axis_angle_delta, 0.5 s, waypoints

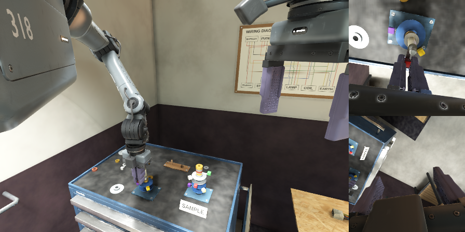R 386 -64 455, 0 0 -100, 0 -100 0, 94. L 189 353 90, 0 0 -100, 73 -68 0, 11. Base. Camera 149 -244 542, 28 90 -33, 95 -31 -3

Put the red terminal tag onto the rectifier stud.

right position: 0.0 0.0 0.0
left position: 0.0 0.1 -1.3; rotation: 0.10 -0.96 -0.25 0.1; gripper: 3.9
base: 0.0 0.0 0.0
